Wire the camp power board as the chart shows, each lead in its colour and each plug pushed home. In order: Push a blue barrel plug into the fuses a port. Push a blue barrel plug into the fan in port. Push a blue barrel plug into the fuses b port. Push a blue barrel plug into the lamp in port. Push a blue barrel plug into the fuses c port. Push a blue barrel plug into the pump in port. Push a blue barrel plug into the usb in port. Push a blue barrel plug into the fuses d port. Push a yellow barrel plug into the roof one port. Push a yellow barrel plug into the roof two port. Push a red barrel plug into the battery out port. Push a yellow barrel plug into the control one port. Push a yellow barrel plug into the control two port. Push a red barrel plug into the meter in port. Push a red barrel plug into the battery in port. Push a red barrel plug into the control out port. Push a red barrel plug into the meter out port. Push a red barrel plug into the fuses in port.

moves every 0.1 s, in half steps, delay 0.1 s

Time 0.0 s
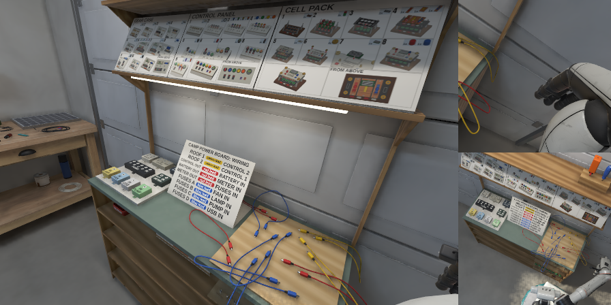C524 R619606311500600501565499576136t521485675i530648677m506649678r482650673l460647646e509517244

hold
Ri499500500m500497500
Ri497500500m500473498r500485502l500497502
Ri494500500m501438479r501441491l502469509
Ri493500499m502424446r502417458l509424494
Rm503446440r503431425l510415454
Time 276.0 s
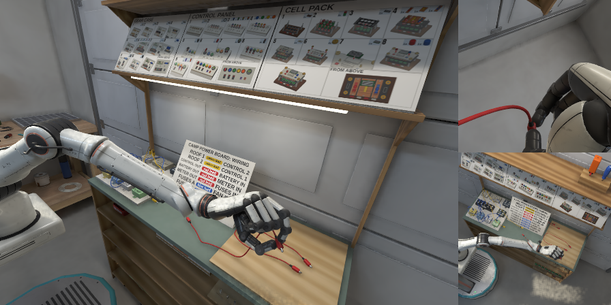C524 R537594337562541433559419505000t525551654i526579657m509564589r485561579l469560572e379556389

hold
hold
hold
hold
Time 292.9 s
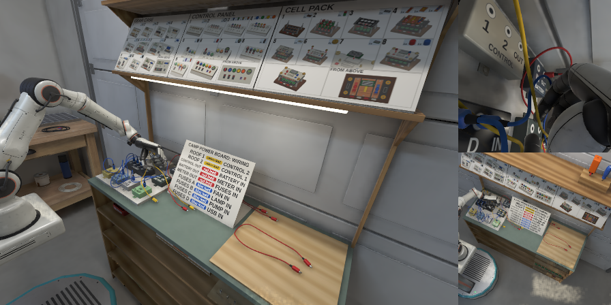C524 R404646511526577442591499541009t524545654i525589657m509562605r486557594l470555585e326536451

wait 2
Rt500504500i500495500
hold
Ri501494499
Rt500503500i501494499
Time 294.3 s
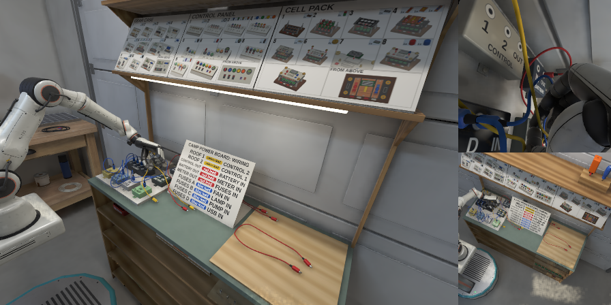C524 R404646512526578443591499541000t524556655i527574657m509562605r486557594l470555585e326535451

Rt500505499
Rt500506499
hold
Rt501506499
Rt501503498i501496497
Rt501505497i501494496m500500498r500500497l500501498
Rt502508495i502491494m500500495r500500496l501500496
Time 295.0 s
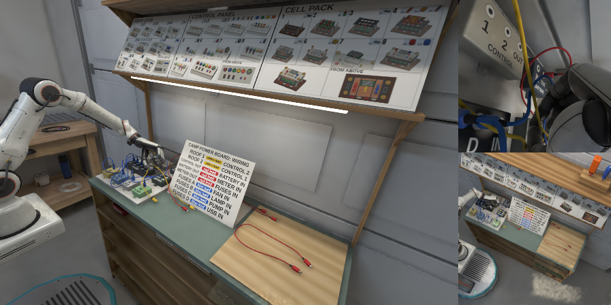C524 R404646512526578443591499541000t524558656i526574658m509562605r486557594l470555585e326535451

Rt502510495i502490494r500500496l501501496
Rm500500495r500500496l501501496
Rm500500496r500500496l501501496
Rm500500496r499500496
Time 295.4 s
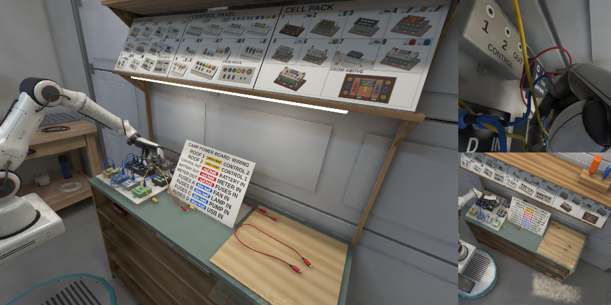C524 R404646512526578443591499541000t524558655i527574657m509562599r486557588l470557580e326535451

Rm500500496r499501496l500501497
R501496498m500500496r500501496l500501497
R502482493502500500500m500500496r500501496l500501497
R503464489506500499500m500500496r500501496l500501497
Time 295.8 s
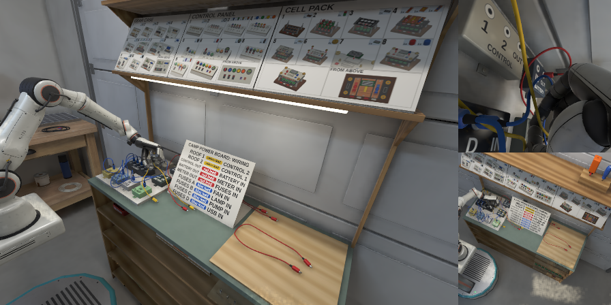C524 R404645511526578443591499541000t524558655i526574657m509562594r486558583l470558575e326535451

R506448484507500496500m500501497r499501497
R509438477509500494500m500501497r499502498l500501498
R509436469508498492500m500502498
R511438462508496492500m500501499r500502499
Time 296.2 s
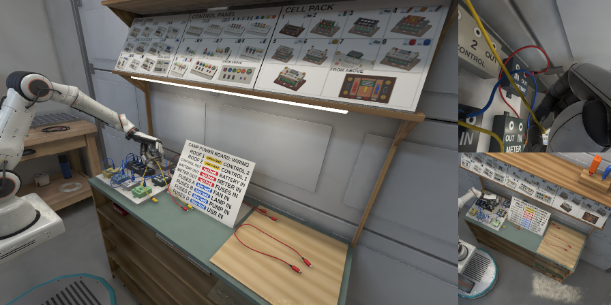C524 R406634508530580448591493541000t524558655i526574657m509563589r486559580l469559572e324530443

R514442455508494490500
R515448451506494490500
R517454444506496490500
R519458442506496490500
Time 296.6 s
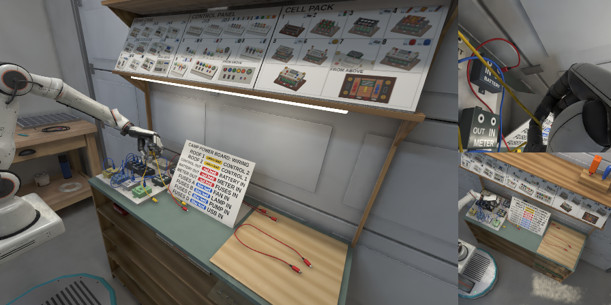C524 R410622499538581454588484545000t524558655i527573657m509564589r486561579l469559572e320522429

R518458440504498491500
R518458438504498491500
R520460438506498490500
R520464438506500490500
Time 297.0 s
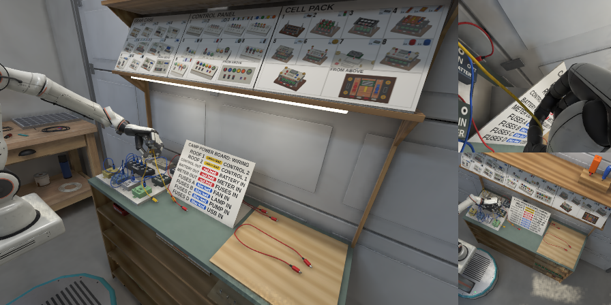C524 R414613486545579459585476546000t524558655i527573657m509564589r486561579l469559572e315518416

R521470435504500491500
R523476433502500491500
R527482432502502491500
R528488429501504494500
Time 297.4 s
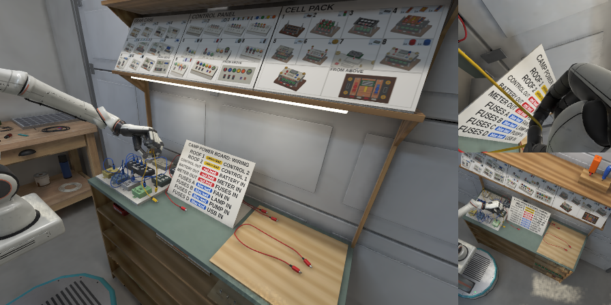C524 R420607472550578461583469546000t524558655i527573657m509564589r486561579l469559572e309516405

R527498432499504496500
R527506432497502497500
R528516436495502497500
R524526439494502499500
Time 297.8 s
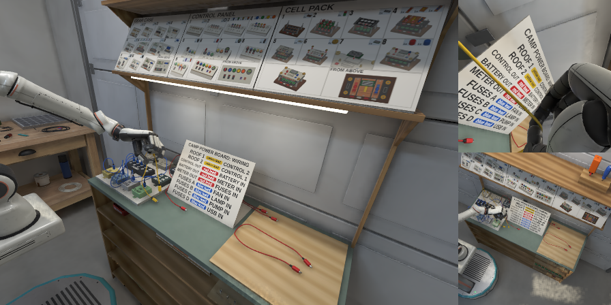C524 R426607458551576460583467544000t524558655i527573657m509564589r486561579l469559572e305516399

R522538445492502502500
R521546450491500504500
R518556456491500506500
R515558461492498508500
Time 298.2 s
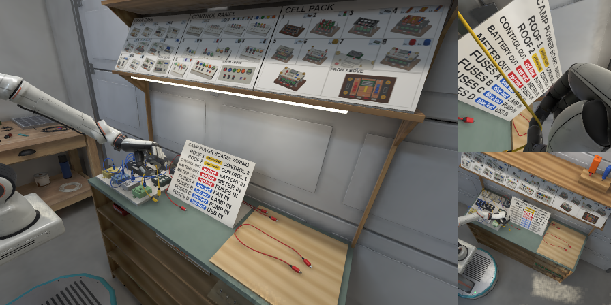C524 R431616446549574455585472546000t524558655i527573657m509564589r486561579l469559572e307516401

R514562466492496510500
R513562468492496510500
R508564475492496510500
R505568480493494512500
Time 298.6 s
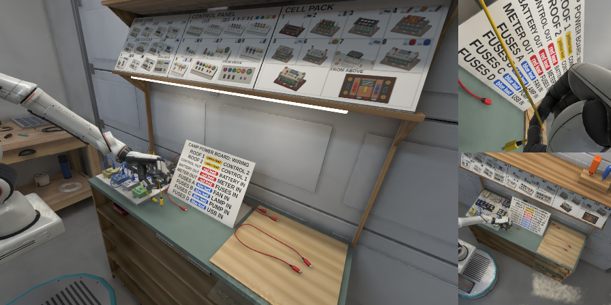C524 R435630439544575451585482549000t524558655i527573657m509564589r486561579l469559572e314517406

R503570489493492514500
R503568495495492514500
R500560502497492511500
R497552505496494509500
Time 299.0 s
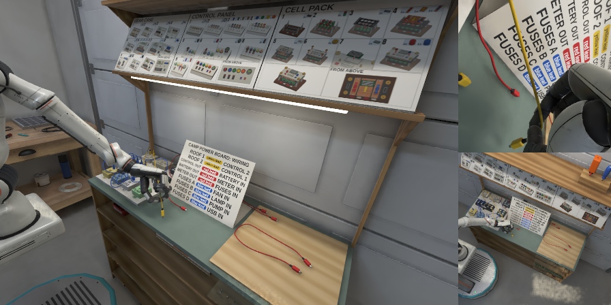C524 R435646437539576449584494554000t524558655i526574657m509564589r486561579l469559572e324519411

R497540505498496507500
R499528504499498504500
R499514502
R498504500500500500500
